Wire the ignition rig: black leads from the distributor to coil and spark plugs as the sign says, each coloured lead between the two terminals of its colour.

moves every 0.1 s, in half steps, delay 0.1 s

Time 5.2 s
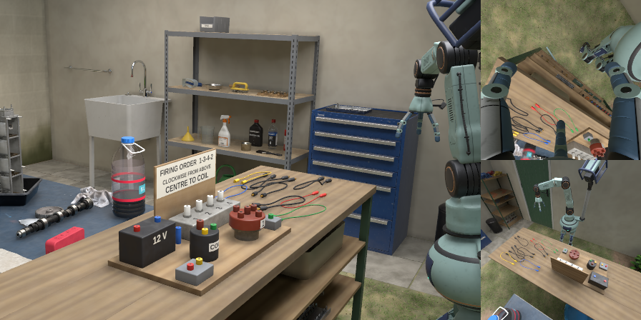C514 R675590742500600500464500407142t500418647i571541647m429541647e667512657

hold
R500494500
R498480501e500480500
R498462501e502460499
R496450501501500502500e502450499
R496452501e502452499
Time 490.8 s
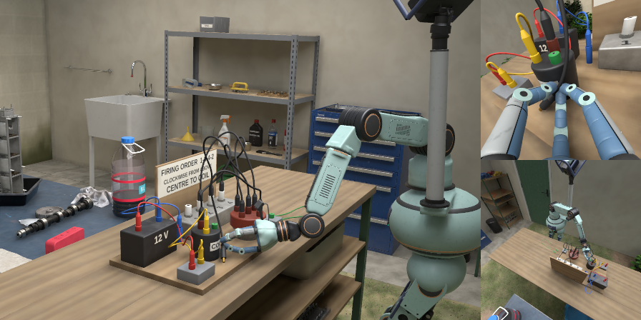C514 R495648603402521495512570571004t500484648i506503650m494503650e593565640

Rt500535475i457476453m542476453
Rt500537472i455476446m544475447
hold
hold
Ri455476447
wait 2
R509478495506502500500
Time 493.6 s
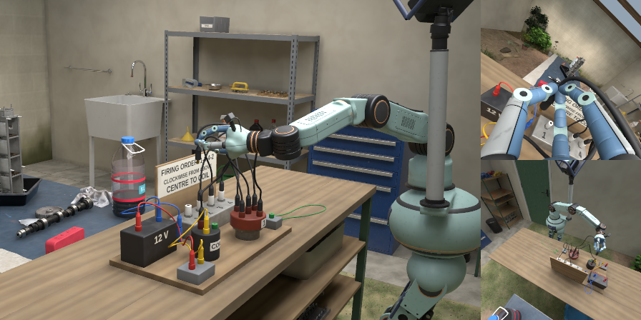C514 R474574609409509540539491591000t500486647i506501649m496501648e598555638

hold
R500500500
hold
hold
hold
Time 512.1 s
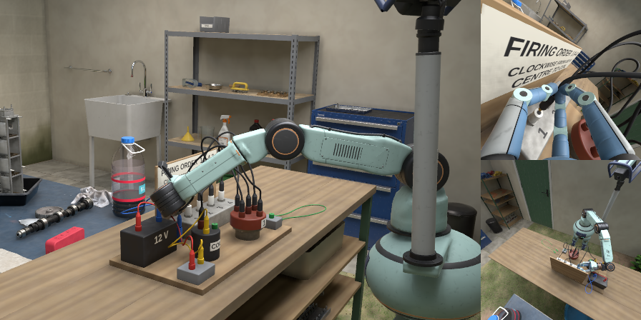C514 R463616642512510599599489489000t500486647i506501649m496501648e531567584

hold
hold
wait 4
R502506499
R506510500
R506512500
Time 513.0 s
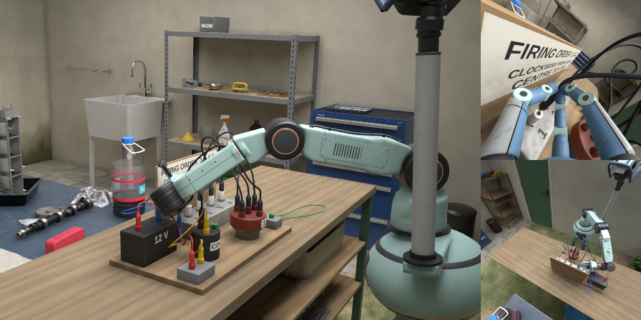C514 R463616642512510599599489489000t500486647i506501649m496501648e531567584

R502510499
hold
hold
hold
R500500500
R501506502
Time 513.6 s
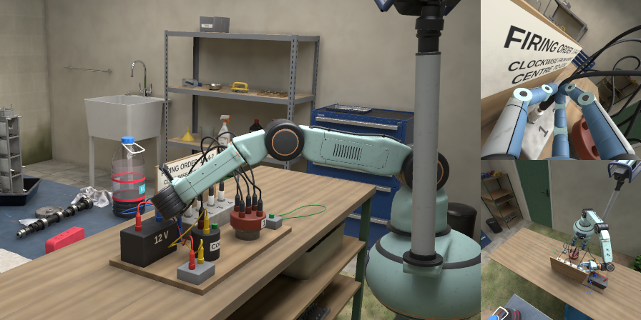C514 R464618642512510599599489489000t500486647i506501649m496501648e531568584

R501510504
R501510502
R500510500
R499512498
R500510500
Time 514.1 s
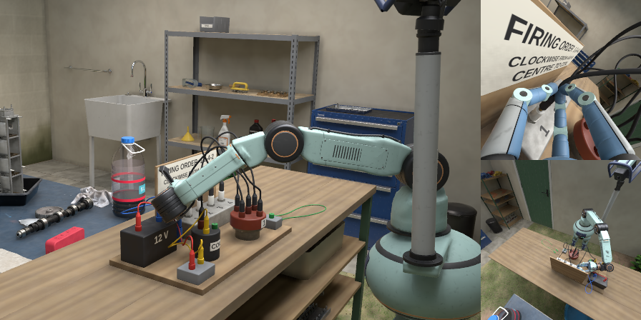C514 R464620642512510599599489489000t500486647i506501649m496501648e530569584

hold
hold
hold
R500504500
R502506499
R503508501
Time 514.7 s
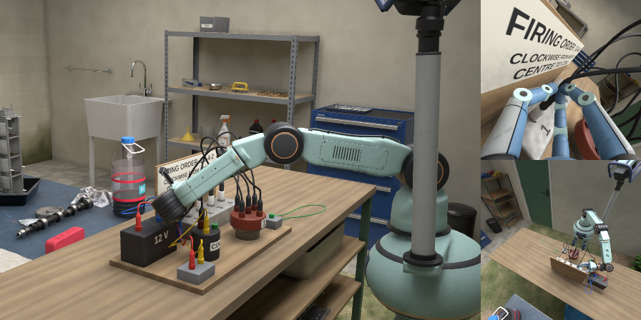C514 R464621642512510599599489489000t500486647i506501649m496501648e530570584

R501510502
R500514500
R500518500
R500520500
R500522500
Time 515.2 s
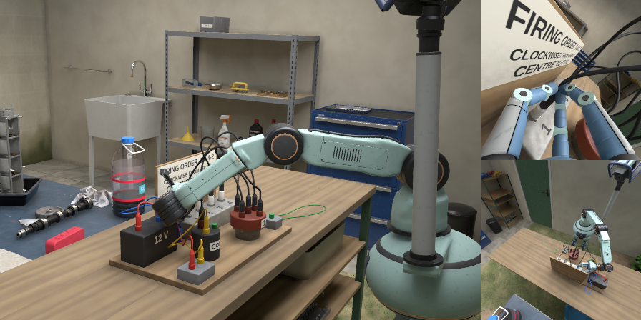C514 R464622642512510599599489489000t500486647i506501649m496501648e530571584

R500520500
R500522500
R498526501497500497500
R498530501
R499534503
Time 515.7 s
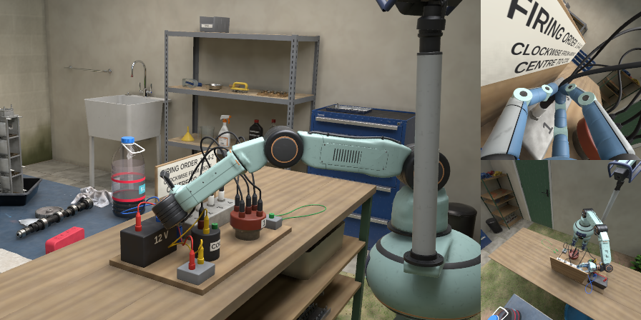C514 R464624642512509599599490489000t500486647i506501649m497501648e530573584

R494504502500500500500
R496502501497500497500
hold
hold
hold
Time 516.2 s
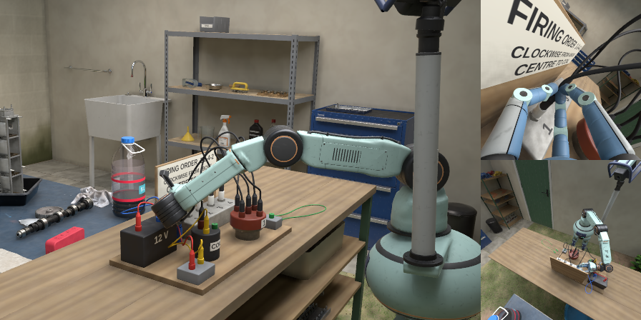C514 R464623642512509599599490489000t500486647i506501649m497501648e530572584

hold
R500510500t500533477i457477451m540478453
R500510500497498497500t500500496i484493487m514493488
Rt500481500i505505500m493505500
Rt500481500i504505499m494504499
Ri500503498m495503500
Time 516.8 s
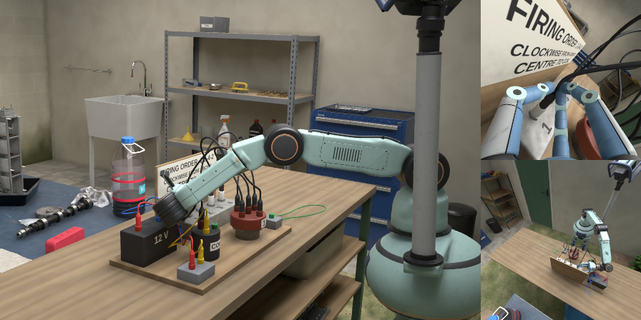C514 R464624642511510599599489490011t500475646i510503649m495503646e530571584

Ri499500498m497502500
Rm496501501
Rm495501501
Rm498500500
Rm500499500
